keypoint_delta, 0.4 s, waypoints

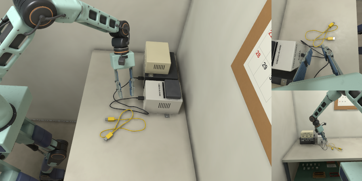R 9 749 630, 15 88 -45, -95 0 -31, 41. Base. Camera 1720, 6 76 65, 100 -7 0

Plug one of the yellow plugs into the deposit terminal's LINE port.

R521516452438491450433483504 B500500500
